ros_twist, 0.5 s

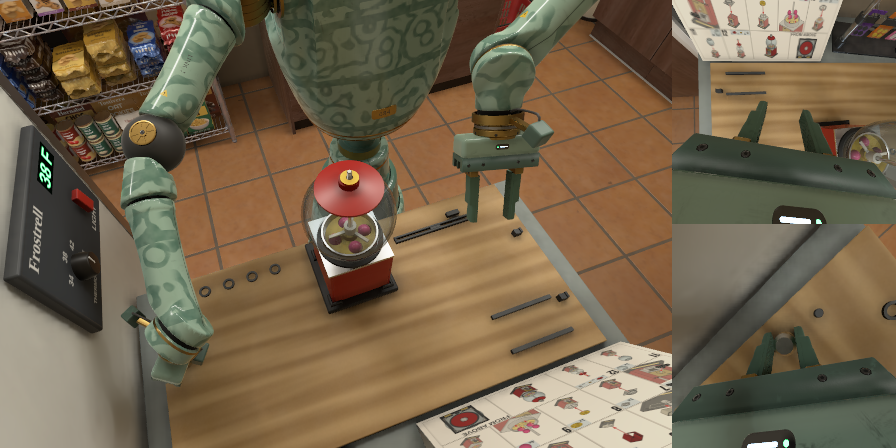R 482 -551 31, -19 -32 -93, -86 51 0, 29. L 519 10 260, 55 -16 -82, -27 -96 0, 46. Base. Camera 787 -321 792, -53 16 -84, 34 94 -4

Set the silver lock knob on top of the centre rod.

right_twist: {linear: {x: -0.006, y: 0.049, z: 0.130}, angular: {x: 0.00, y: 0.00, z: 0.41}}
right_gripper: {position: 0.000}
left_twist: {linear: {x: 0.000, y: 0.000, z: 0.000}, angular: {x: 0.00, y: 0.00, z: 0.00}}
left_gripper: {position: 0.046}
cmd_vel: {linear: {x: 0.000, y: 0.000}, angular: {z: 0.000}}
